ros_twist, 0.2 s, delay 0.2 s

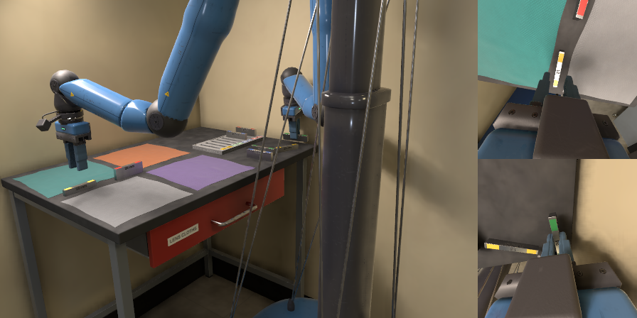R 300 -414 841, 3 -17 -98, 16 -97 17, 11. L 538 346 877, 0 0 -100, -100 -5 0, 30. Base. Camera -507 885 1210, 62 -73 -29, -77 -64 -3

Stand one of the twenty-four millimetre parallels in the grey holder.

right_twist: {linear: {x: 0.118, y: 0.142, z: 0.010}, angular: {x: 0.19, y: 0.02, z: -0.19}}
right_gripper: {position: 0.000}
left_twist: {linear: {x: 0.000, y: 0.000, z: 0.000}, angular: {x: 0.00, y: 0.00, z: 0.00}}
left_gripper: {position: 0.030}
cmd_vel: {linear: {x: 0.000, y: 0.000}, angular: {z: 0.00}}
